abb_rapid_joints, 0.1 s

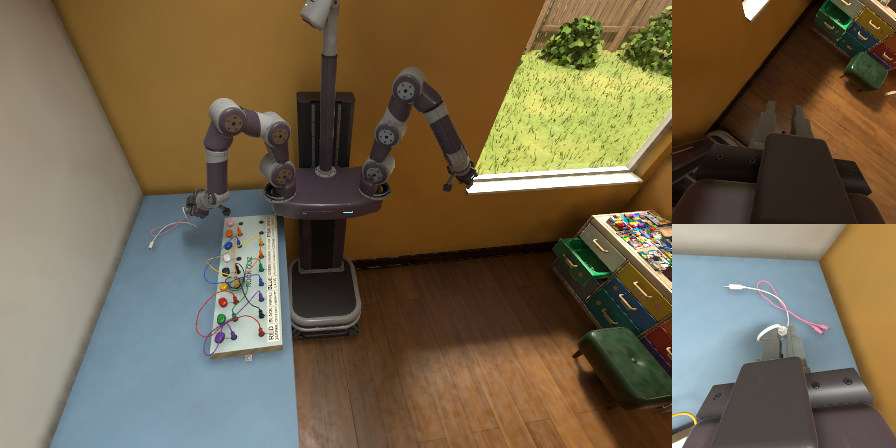R joints 61 0 48 120 70 -45 -51, 81 -534 160, -40 -64 -65, -89 9 46, 12. L joints 62 7 -8 142 114 -35 -67, 112 530 281, -30 55 -78, 87 50 1, 25. Torso joints 663. Base. Camera 1066 -114 1043, -70 11 -70, 10 99 5
T_ROB_R: MoveAbsJ [61.1,0.4,48.0,120.4,70.2,-44.7,-50.7], vmax, fine, tool0;
T_ROB_R: g_MoveTo 11.5;
T_ROB_L: MoveAbsJ [61.6,7.0,-8.0,141.7,114.2,-35.1,-66.8], vmax, fine, tool0;
T_ROB_L: g_MoveTo 24.8;
Set_torso [663.4];
Set_base [0.0,0.0,0.0];

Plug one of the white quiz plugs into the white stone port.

T_ROB_R: MoveAbsJ [57.3,-1.8,50.6,119.2,78.1,-47.4,-35.4], vmax, fine, tool0;
T_ROB_R: g_MoveTo 0.0;
